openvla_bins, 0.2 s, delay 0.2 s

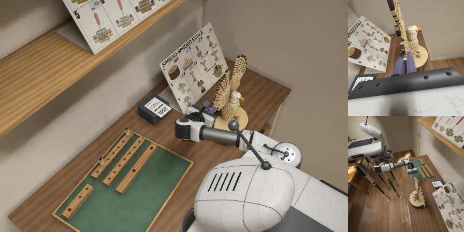R 156 -27 1402, 54 -33 78, 82 43 -38, 6. Base. Camera 2209, -1 -63 -78

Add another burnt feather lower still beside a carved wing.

130 127 130 128 128 128 0 128 128 128
